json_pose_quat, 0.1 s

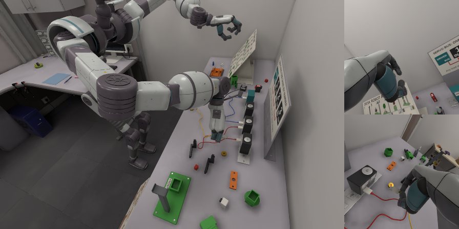R 766 -212 838, 1 6 -100, 8 -100 -6, 0, tips 24 48 133, 28 66 135, 9 54 83. L 740 357 1120, 57 8 -82, -81 -11 -58, 8, tips 24 -38 133, 26 -78 135, 8 -54 93. Base. Camera 814 -751 1483, -34 66 -67, 92 37 -11
{"right": {"position": [0.766, -0.212, 0.838], "rotation": [0.029, -0.999, -0.038, -0.008], "gripper": 0.000, "thumb": [0.024, 0.048, 0.133], "index": [0.028, 0.066, 0.135], "middle": [0.009, 0.054, 0.083]}, "left": {"position": [0.740, 0.357, 1.120], "rotation": [0.228, -0.716, 0.629, -0.200], "gripper": 0.008, "thumb": [0.024, -0.038, 0.133], "index": [0.026, -0.078, 0.135], "middle": [0.008, -0.054, 0.093]}, "base": [0.000, 0.000, 0.000]}

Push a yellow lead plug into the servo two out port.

{"right": {"position": [0.782, -0.212, 0.805], "rotation": [0.055, -0.998, 0.002, -0.010], "thumb": [0.025, 0.051, 0.132], "index": [0.029, 0.063, 0.134], "middle": [0.009, 0.055, 0.082]}, "left": {"position": [0.741, 0.357, 1.120], "thumb": [0.025, -0.039, 0.133], "middle": [0.008, -0.055, 0.092]}}
